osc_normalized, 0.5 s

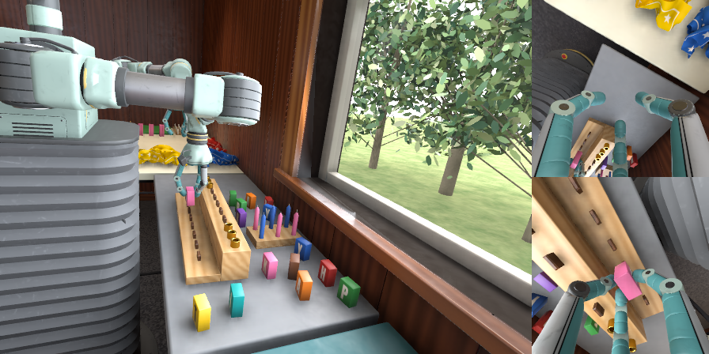R 370 -4 94, -2 -1 -100, -46 89 0, 21, tips 0 -13 147, 25 14 149, -11 8 146. L 365 399 202, 0 0 -100, 54 84 0, 49, tips 0 33 146, 28 -17 147, -28 -17 147. Base. Camera 230 -884 427, 37 88 -29, 93 -36 11

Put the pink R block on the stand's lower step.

[-0.003, 0.002, -0.020, 0.000, 0.000, 0.000, 0.91, 0.000, 0.000, 0.000, 0.000, 0.000, 0.000, 0.000, 0.000, 0.000, 0.000, -0.002, 0.001, 0.000, 0.000, 0.000, 0.30, 0.000, 0.000, 0.000, 0.000, 0.000, 0.000, 0.000, 0.000, 0.000, 0.000, 0.000, 0.000]
